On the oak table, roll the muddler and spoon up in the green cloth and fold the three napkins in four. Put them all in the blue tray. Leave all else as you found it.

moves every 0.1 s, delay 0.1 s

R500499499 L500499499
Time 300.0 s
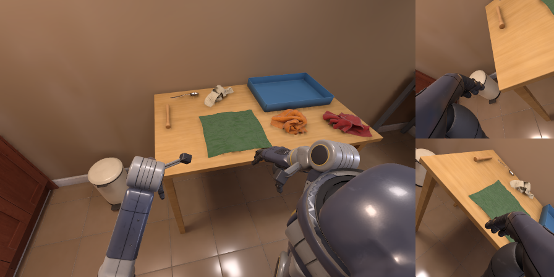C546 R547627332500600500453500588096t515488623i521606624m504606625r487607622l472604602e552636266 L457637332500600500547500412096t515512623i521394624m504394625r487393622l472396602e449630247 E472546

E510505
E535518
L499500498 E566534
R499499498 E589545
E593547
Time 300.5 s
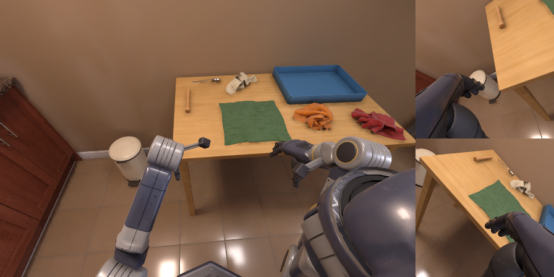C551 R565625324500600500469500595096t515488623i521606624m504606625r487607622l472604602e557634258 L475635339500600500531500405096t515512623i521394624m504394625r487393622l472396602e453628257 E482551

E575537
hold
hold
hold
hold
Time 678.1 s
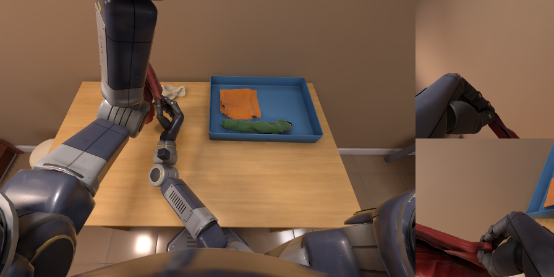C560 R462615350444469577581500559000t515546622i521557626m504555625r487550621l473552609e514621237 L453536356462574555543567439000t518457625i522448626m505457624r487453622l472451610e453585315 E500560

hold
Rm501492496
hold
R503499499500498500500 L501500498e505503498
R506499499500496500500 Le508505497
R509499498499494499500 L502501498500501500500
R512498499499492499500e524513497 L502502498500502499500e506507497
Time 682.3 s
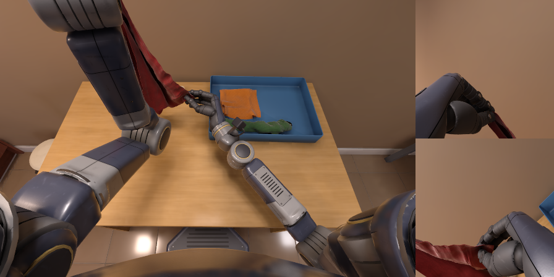C560 R485608349407488535535499594000t514546621i521555625m504554625r487550621l473552609e569630246 L453542354481577561533564431000t518456625i522448626m505456624r487453622l472451610e464595308 E500560

hold
hold
hold
hold
R506497499500498498500e519494511 L499501498499502499500
R511494499499496495500e543485526 L499503497499505498500
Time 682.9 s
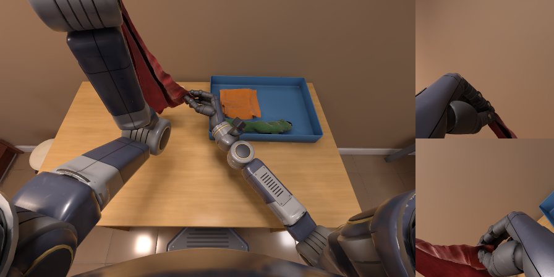C560 R485608349407488535535499594000t514546621i521555625m504554625r487550621l473552609e569630246 L453542354481577561533564431000t518456625i522448626m505456624r487453622l472451610e464595308 E500560

R513493498498495494500 L501503497500506497500
R515492499498494492500 L501503496500507497500
R517490499499493490500 L500504495499508497500
R518488498499492488500 L499505494499510496500
R520486498499492487500 L499506494499511495500
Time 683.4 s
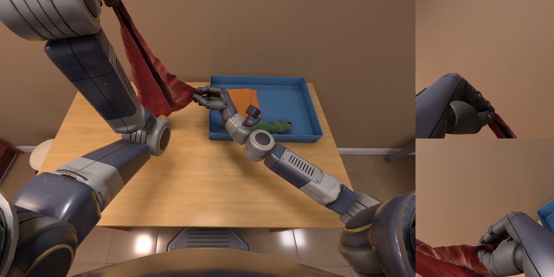C560 R492605348403502525525498597000t514547621i521555625m504554625r487550621l473552609e597614265 L454544353492578562528561426000t518456625i522448626m505456624r487453622l472451610e463596307 E500560

R521485499499492486500t504519491 L499506494498512495500
R522484499500492485500e531418525 L499507493498512495500
R521484498501492485500e522420516 L499506493498512494500
R520484498502493486500e513430506 L500507494497513494500
R519484498502493487500l500499500e509440498 L500507494498512495500
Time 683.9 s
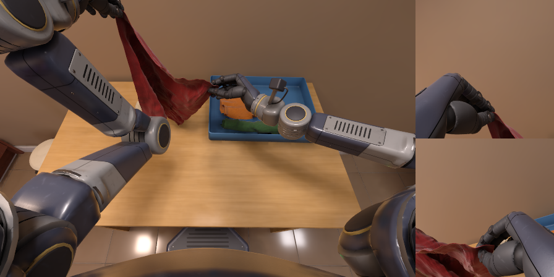C560 R504598347405528510509494599000t514547621i521555625m504554625r487550621l473552609e617572279 L454548350514580558516556419000t517456625i522448626m505456624r487453622l472451610e463596307 E500560

R518484497503492488500 L499506494498511495500e485504501
R517483497503492489500 L500507495497512495500e455511500
R518481497504493489500 L501509494496513495500e448515496
R518480496506492488500r500499500e506484481 L501512493495514494500e466513493
R519479494507492488500e507494480 L503511493495515494500e479510492
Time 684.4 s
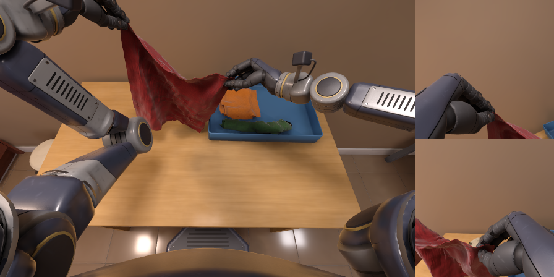C560 R515589346413549500493489599000t514547621i521555625m504554625r487550621l473551609e621548274 L456553347534581548501551414000t517456625i522448626m505456625r487453622l472451610e449600307 E500560

R520478494507493489500e506497480 L506511493495515494500e484509492
R520476493508492491500e505499482 L506511493495515495500e488509492
R519476493509492491500e505501483 L505511493494515495500e490508493
R517477493509493491500e504502485 L505511493494515495500e491507493
R515479493508494492500e503503487 L505511493495514495500e492508492
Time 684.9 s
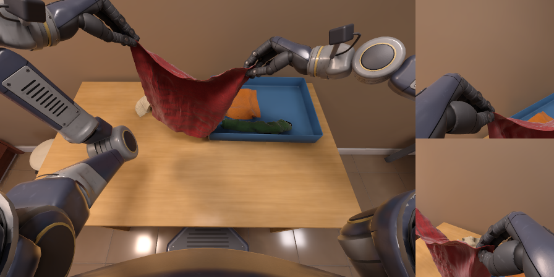C560 R527578342426567497475477594000t514547621i522555625m504554625r487549621l473551609e624545262 L459560343553580527481542411000t517456624i522448626m505456625r487453622l472451610e440605303 E500560

R514480494508494494500e503503489 L505509493495512496500e493506493
R513482494507495495500 L504508494495511497500e494505495
R511485494506496496500 L504507495496509497500e496504496
R509488495505497497500 L503506496497507498500e496503496
R505491497504498498500 L502504497498505499500e495502497
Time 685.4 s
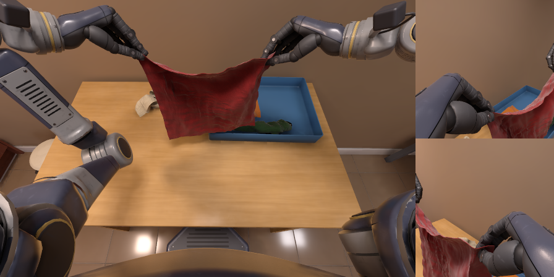C560 R535568340435576500463468587000t514547621i522555625m504554625r487549621l473551609e626545255 L463565340563577506464536414000t517456624i522448626m505456625r487453622l472451610e436608299 E500560

R502495498502499499500 L501502498499503499500e495501498
R500498498
hold
hold
hold
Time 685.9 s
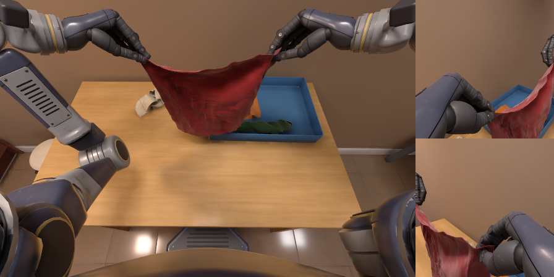C560 R537565339436577501461466585000t514547621i522555625m504554625r487549621l473551609e626546254 L464566339564577502461535415000t517456624i522448626m505456625r487453622l472451610e435609298 E500560

hold
hold
L498500498
hold
hold
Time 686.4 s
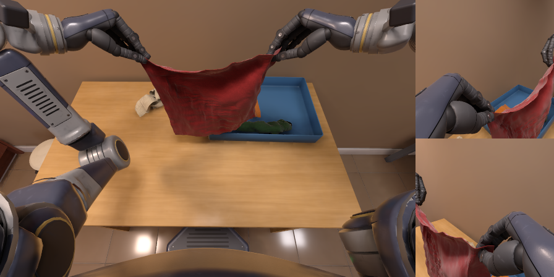C560 R537565339436577501461466585000t514547621i522555625m504554625r487549621l473551609e626546254 L464566339564577502461535415000t517456624i522448626m505456625r487453622l472451610e435609298 E500560

hold
hold
hold
hold
hold
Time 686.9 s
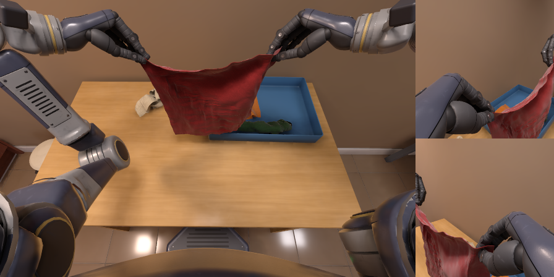C560 R537565339436577501461466585000t514547621i522555625m504554625r487549621l473551609e626546254 L463566339564577502461535415000t517456624i522448626m505456625r487453622l472451610e435609298 E500560

hold
hold
hold
hold
hold
